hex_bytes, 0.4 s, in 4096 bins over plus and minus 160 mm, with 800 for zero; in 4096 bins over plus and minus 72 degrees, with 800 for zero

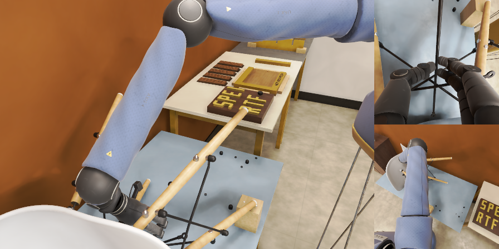R -99 736 611, 44 85 30, 84 -26 -48, 1, tips 0 -13 176, 15 10 178, -15 11 178. Base. Camera 889, 0 51 86, 100 0 0

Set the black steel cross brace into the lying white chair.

8647B679985282F703FFF800800800800800800800800800800800800
